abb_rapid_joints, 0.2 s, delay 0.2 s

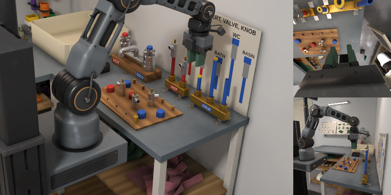R joints 1 23 91 0 66 -5, 539 -9 1003, 1 1 -100, 7 -100 -1, 28. Torso joints 450. Base. Camera -546 -1057 1667, 56 67 -48, 79 -62 5
MoveAbsJ [1.3,22.6,90.6,0.4,66.1,-5.2], vmax, fine, tool0;
g_MoveTo 27.9;
Set_torso [450.4];
Set_base [0.0,0.0,0.0];

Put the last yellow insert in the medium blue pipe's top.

MoveAbsJ [-3.1,13.8,115.7,0.6,50.5,-6.3], vmax, fine, tool0;
g_MoveTo 28.2;
